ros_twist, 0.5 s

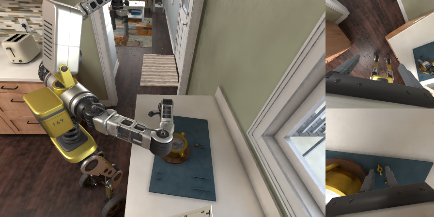R 376 -341 39, 0 0 -100, 57 82 0, 30. L 487 154 465, 0 0 -100, 0 -100 0, 110. Base. Camera -151 -737 846, 56 45 -69, 67 -74 6

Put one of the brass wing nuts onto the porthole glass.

right_twist: {linear: {x: 0.000, y: 0.001, z: -0.022}, angular: {x: 0.00, y: 0.00, z: 0.01}}
right_gripper: {position: 0.030}
left_twist: {linear: {x: 0.000, y: 0.000, z: 0.000}, angular: {x: 0.00, y: 0.00, z: 0.00}}
left_gripper: {position: 0.110}
cmd_vel: {linear: {x: 0.000, y: 0.000}, angular: {z: 0.000}}
